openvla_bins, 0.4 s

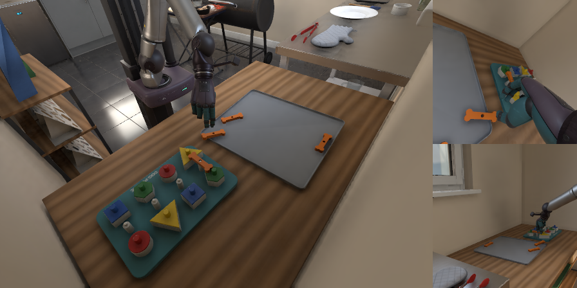R -24 -82 719, 0 73 68, 2 68 -73, 27, tips 15 26 125, 24 68 126, 6 68 126, -10 40 66, -21 39 59. Base. Camera 564, -7 -69 -72

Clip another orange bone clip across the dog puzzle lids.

136 136 157 120 88 98 72 128 128 128 128 128 128 128 128 128 128 128 128 128 128 128 128 128 128
